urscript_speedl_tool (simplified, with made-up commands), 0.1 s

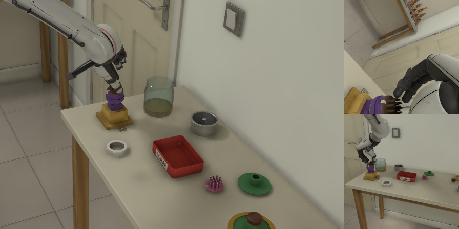R -108 810 1431, 38 88 30, -42 -12 90, 39, tips 22 35 177, 34 95 178, 9 96 178, -14 57 94, -30 55 85. Camera 1751, 5 54 84, 100 -9 0

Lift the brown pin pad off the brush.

speedl(in_tool([0.000, 0.003, 0.004, 0.00, 0.00, 0.00]), a=5)
rq_move(198)
set_thumb([0.000, 0.000, 0.000])
set_index([0.000, -0.018, 0.000])
set_middle([0.000, -0.015, 0.000])
set_ring([0.000, 0.000, 0.000])
set_little([0.000, 0.000, 0.000])
